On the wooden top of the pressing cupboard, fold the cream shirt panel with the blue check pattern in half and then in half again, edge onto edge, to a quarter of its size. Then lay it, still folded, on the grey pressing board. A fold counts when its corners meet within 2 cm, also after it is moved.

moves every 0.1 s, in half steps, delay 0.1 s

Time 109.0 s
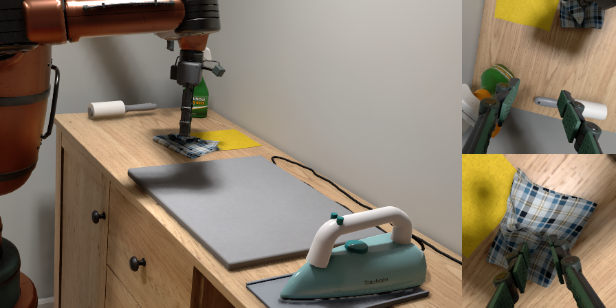C519 R482638702500600493496493400030e486548621 L473589754500600500414500449058e384520767

R500532500502500500490e500512502
R500520504
R501510508502500500482
R499504512500500500500
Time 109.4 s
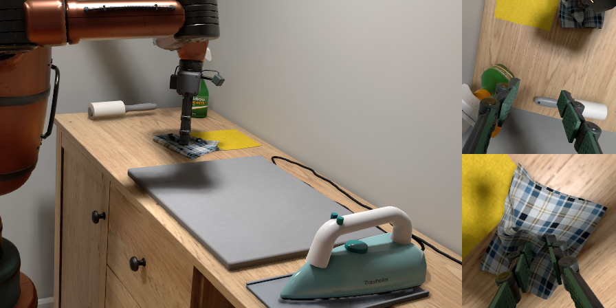C519 R482644702500600493497493400022e486551621 L473589753500600500414500449058e384519767

R499504514500500500493
R499504514500500500495
R499502512
R499500508
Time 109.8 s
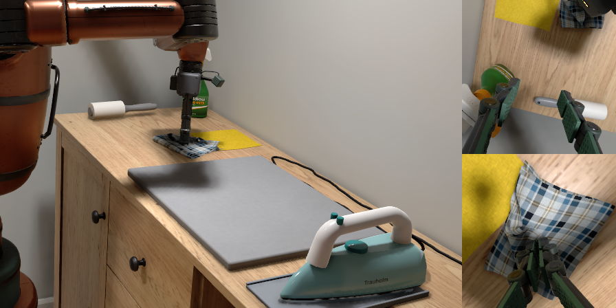C519 R482645705500600493497493400002e485552623 L473589754500600500414500449058e384519767

R499496506
R501488506
R501478508
R501470512
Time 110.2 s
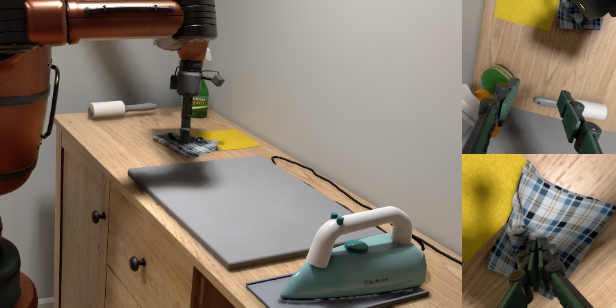C519 R482644706500600493497493400002e484552625 L473589753500600500414500449058e384520767

R500468518
R500472524
R501476526
R500484520
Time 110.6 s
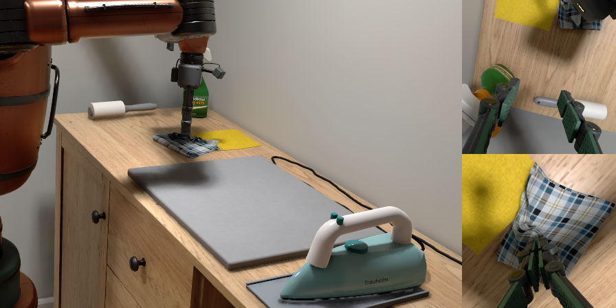C519 R482640709500600493497493400002e483550626 L473589753500600500414500449058e384519767

hold
hold
R500498500
hold
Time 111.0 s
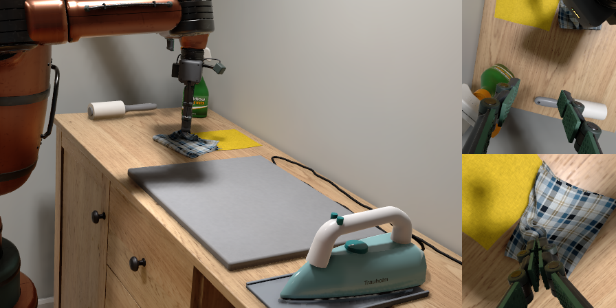C519 R482638711500600493497493400002e482550629 L473589753500600500414500449058e384519767

hold
R499498514496500500500
R499496528492500499500
R498500540490500499500
R498508542488500499500
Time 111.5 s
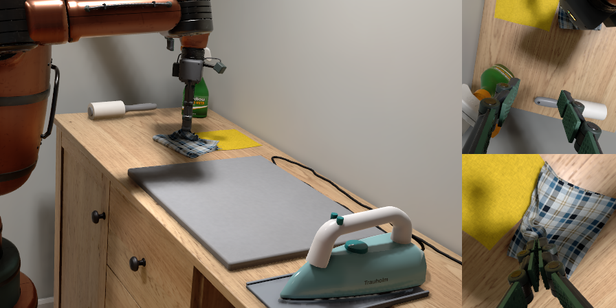C519 R482637713499600491497491400002e481550632 L473589753500600500414500449058e384519767

R500518538
R499524534
R501526526504500500500
R500524520508500499512e497510506
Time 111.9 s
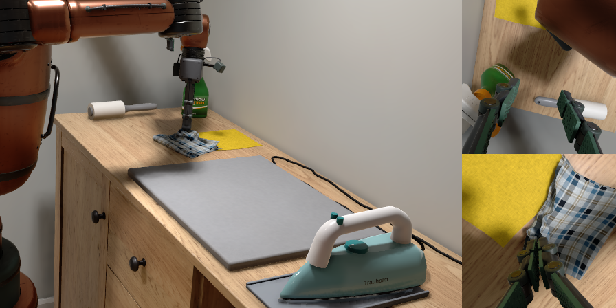C519 R482640720499599486497486401002e475554642 L473589754500600500414500449058e384519767

R501516512514500499500
R501506508516500498522
R501500510518500498500
R500500516518500500508
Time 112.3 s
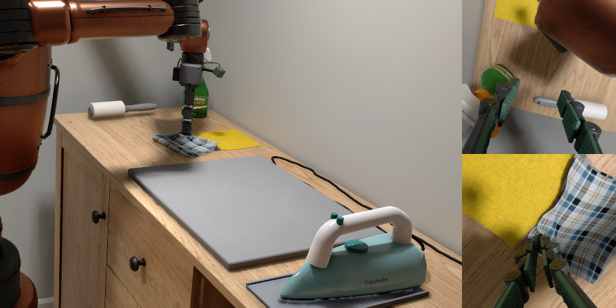C519 R482643723500600492497492400014e476555641 L473589754500600500414500449058e384520767

R500504524
R499508528506500501493
R499512528
R498512522
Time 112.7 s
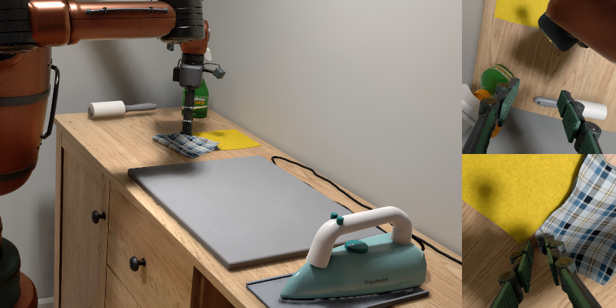C519 R483643726500600499497499400018e477556640 L473589753500600500414500449058e384520767

R499508514
R501502506
R500486502
R502468498
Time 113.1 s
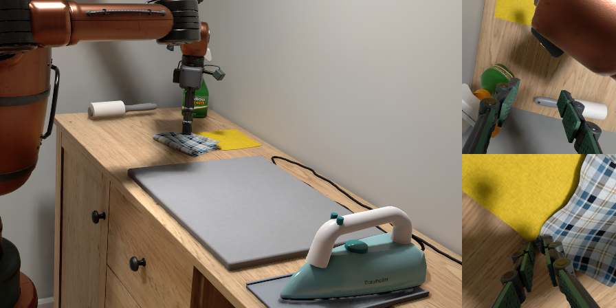C519 R482645729499600499497499400016e475558643 L473589754500600500414500449058e384520767

R507442487
R513424471e519448464
R530422437e535444430
R547430409e545446403
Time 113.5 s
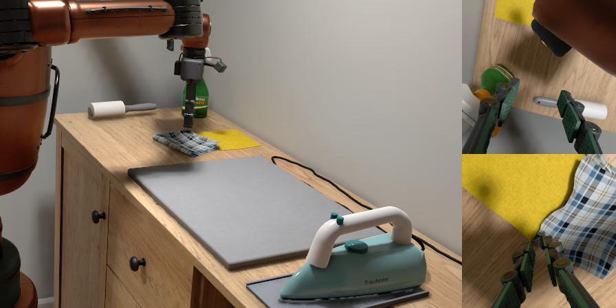C519 R483638728500600500497500400016e477553640 L473589754500600500414500449058e384520767

R550454399500500500500e544458399
R545472409
R528488439
hold
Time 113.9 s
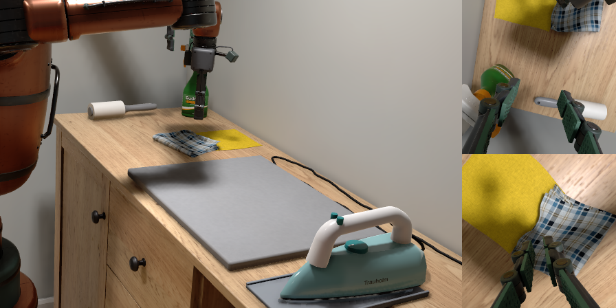C519 R491628713500600501497501400016e484545624 L473589753500600500414500449058e384519767

hold
R502498498
hold
hold
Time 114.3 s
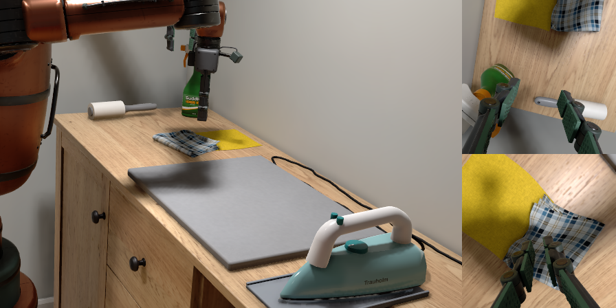C519 R493628709500600500497500400016e485545621 L473589754500600500414500449058e384520767

hold
R485504471502514500503
R470508443504530498505
R460516416508552497500
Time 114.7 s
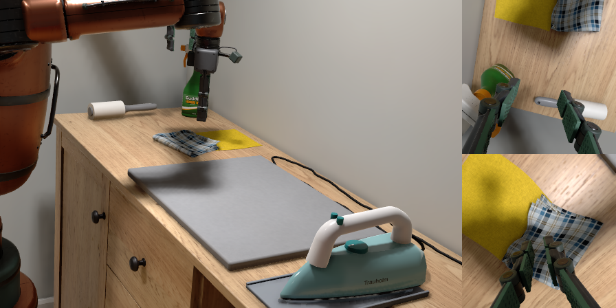C519 R492628707500600500493500400020e485544620 L473590754500600500414500449058e384519767

R455522406510568497503
R457532414510578497500e515488410
R463538429510580497500e511498427
R473542450508568497500e507506451
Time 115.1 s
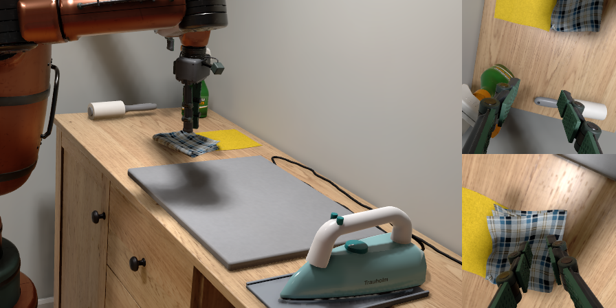C519 R485632692504600505456507410024e489542604 L473589753500600500414500449058e384520767

R481544466508554499500
R490546481504532500500
R495544492
R500538498500506500500
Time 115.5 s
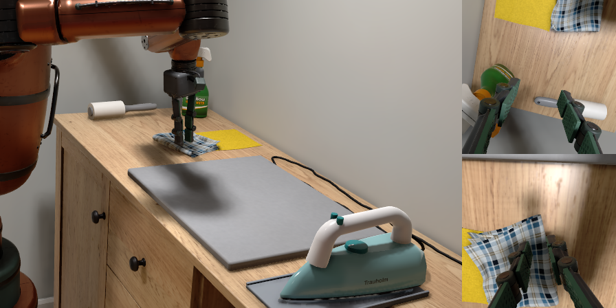C519 R482639687507599508433511427024e490545597 L473589753500600500414500449058e384519767

R500530500500502500493
R500518498
R498508498500500500485
R498504498
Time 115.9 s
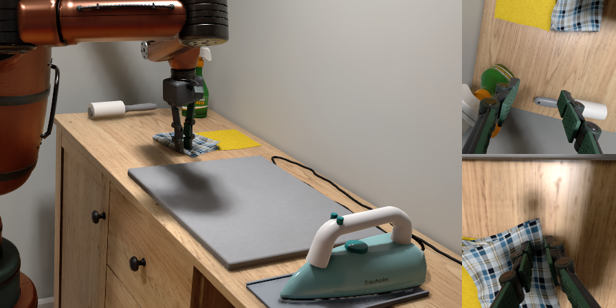C519 R482644687507599508431511428015e491548598 L473589753500600500414500449058e384519767

R498502498500500500495
R498502498
R498502498
hold
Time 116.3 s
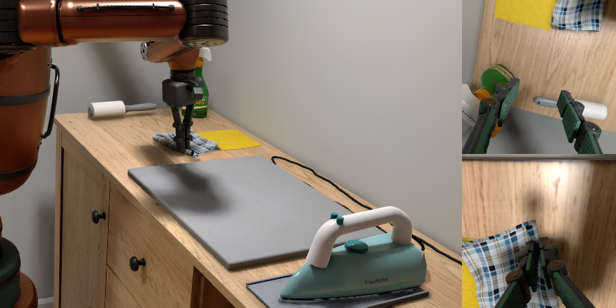C519 R482645686507599507431510428005e491549598 L473589753500600500414500449058e384519767

R498500498
hold
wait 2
R498494498500500500507
R496488496500500500519
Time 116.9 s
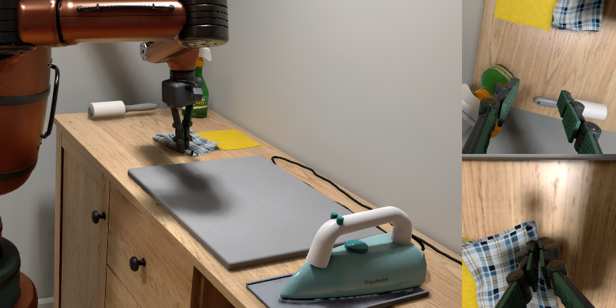C519 R482645686507599508431510428005e491549598 L473589753500600500414500449058e384519767

R496480496
R496474498500500500518
R494468503
R489464509
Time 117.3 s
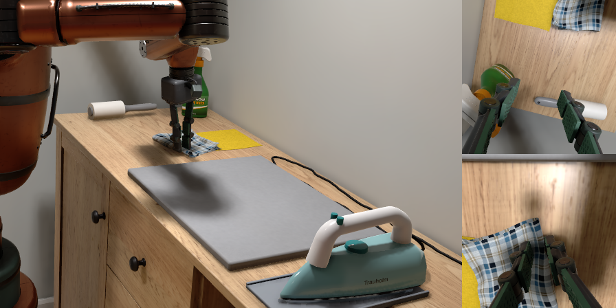C519 R481642686507599508431511428025e491547597 L473589753500600500414500449058e384519767

R471466529
R455472553e491480553
R444490566
R446510568
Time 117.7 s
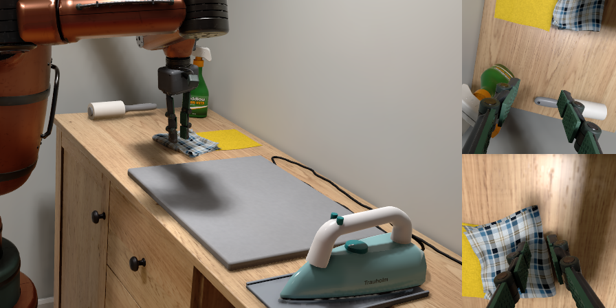C519 R477637690507599508431511428028e490544601 L473589753500600500414500449058e384519767

R462528546
R480538524
R495538507
R498532500502500500491
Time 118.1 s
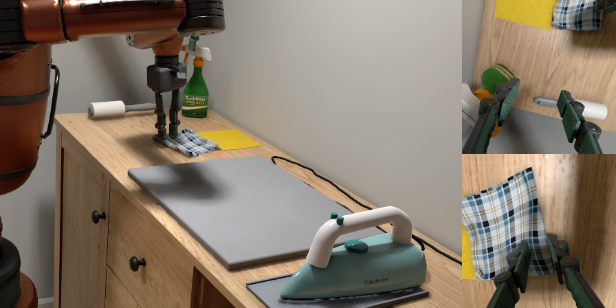C519 R470640699507599507431510428028e488546611 L473589754500600500414500449058e384519767

R500520500
R500510502500500500482
hold
R502502502500500500493
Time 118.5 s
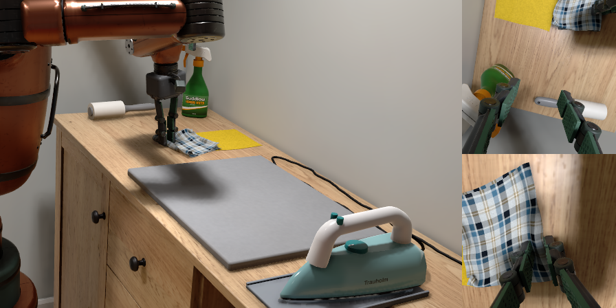C519 R470644699507599508431511428014e488549612 L473589753500600500414500449058e384519767

R502502502
R502504502
hold
R500500500
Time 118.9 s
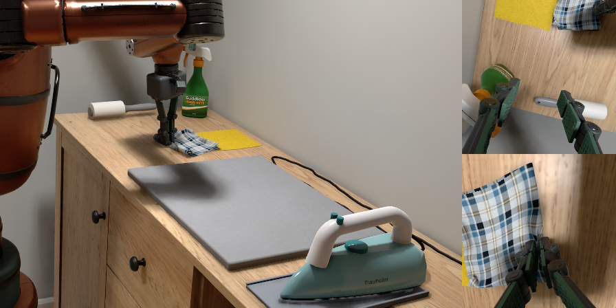C519 R471645699507599508431511428006e488550612 L473589753500600500414500449058e384519767

hold
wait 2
R498500496
R495500494
R493500493
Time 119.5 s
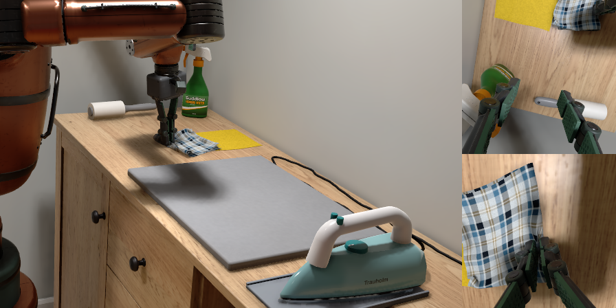C519 R471645699507599508431511428006e488550612 L473589754500600500414500449058e384519767

R491500493
R493500493
hold
hold
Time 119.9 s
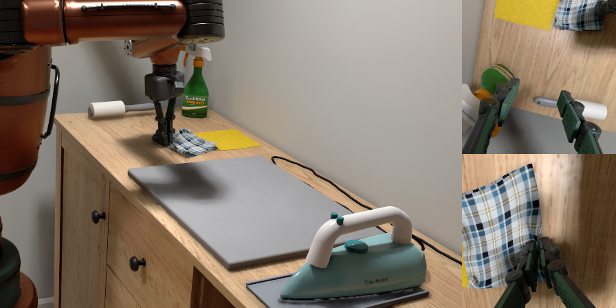C519 R469645698507599508431511428006e488550612 L473589753500600500414500449058e384519767

hold
hold
R500494500500500500507
R498488498500500500519
R498478498
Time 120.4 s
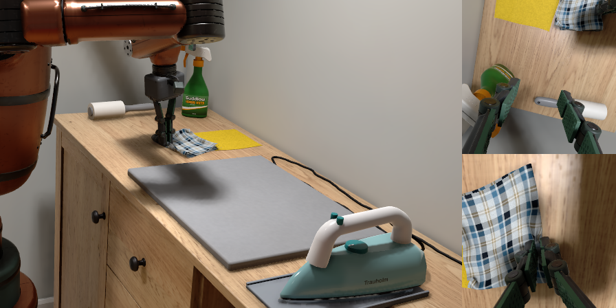C519 R469645698507599508431511428009e488550611 L473589753500600500414500449058e384519767

R498472498500500500515
R498464504
R501460512
R512460537498500502500
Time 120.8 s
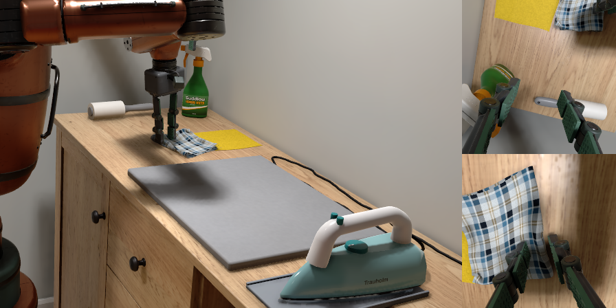C519 R469641698507599508431511428030e488547611 L473589753500600500414500449058e384519767

R524466564494500505500e482488560
R541478592493500507500e473500589
R553492607491498509500e464514606
R552512597491500509500
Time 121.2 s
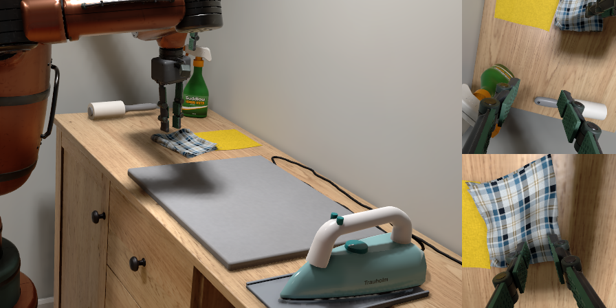C519 R473635707505600505431507428030e486545618 L473589753500600500414500449058e384519767

R542528578493500509500
R525536546
R510540519
R500536502
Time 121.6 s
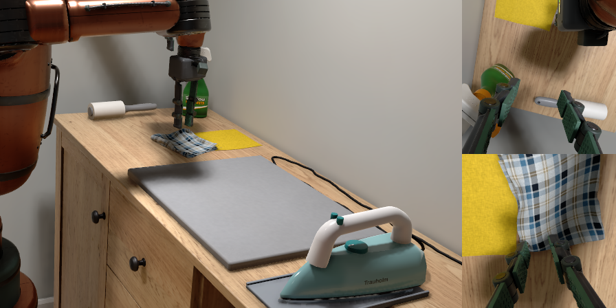C519 R480638721499600500431499428030e480551634 L473589754500600500414500449058e384519767

R498532496
R496526496
R498520498
R498512498
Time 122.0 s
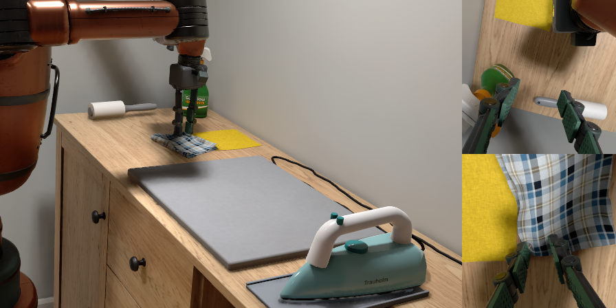C519 R480643721500600500431500428030e480555634 L473589753500600500414500449058e384519767

R498502498
R498488498
R502474496
R509454487
